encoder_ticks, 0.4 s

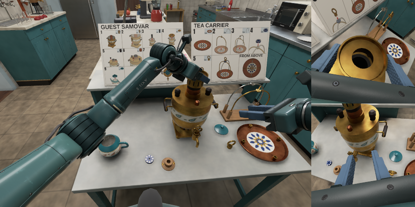R joints 65 100 -71 136 -107 29 18, 422 -294 1049, 72 39 -57, 47 -88 0, 34. L joints 65 -9 -44 63 -133 62 -7, 613 -181 1068, 44 -69 -57, -84 -55 1, 87. Torso joints 411. Base. Camera 114 -3 1348, 76 -2 -64, -3 -100 0
2783,3182,1242,3596,833,2379,2257,34,2786,1941,1551,2767,538,2748,1963,87,411,0,0,2048

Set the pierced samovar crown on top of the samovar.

2783,3182,1242,3596,833,2379,2257,34,2775,1943,1546,2768,536,2737,1960,78,411,0,0,2048
